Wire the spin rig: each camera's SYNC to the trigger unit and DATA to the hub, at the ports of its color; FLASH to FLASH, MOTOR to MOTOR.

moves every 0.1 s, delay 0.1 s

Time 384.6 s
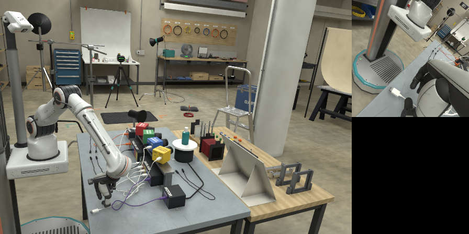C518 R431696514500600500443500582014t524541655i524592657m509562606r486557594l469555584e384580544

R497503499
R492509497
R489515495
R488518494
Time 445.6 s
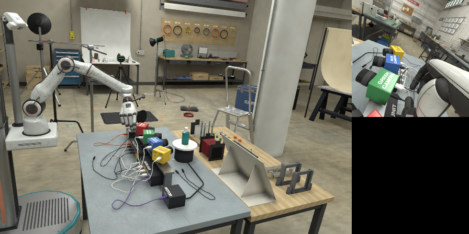C518 R446657655523596484510481402010t524544654i525589657m509561605r486557594l470556584e331562677

R497497499
hold
hold
B500501500
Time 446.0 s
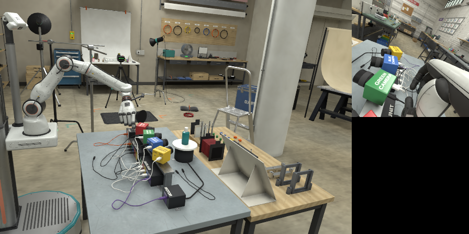C518 R446657655522596484510481402010t524544654i525589657m509561605r486557594l470556584e331562677

B500510500
B500524500
B501535500
B501537500
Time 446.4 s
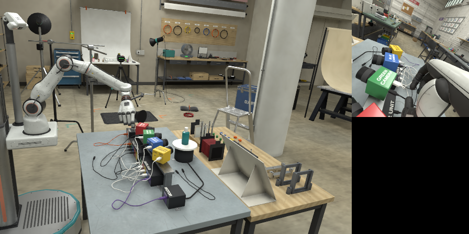C518 R443657663522596484510482402010t524544654i525589657m509561605r486557594l470556584e327562685

B500526500
R499500497
hold
hold
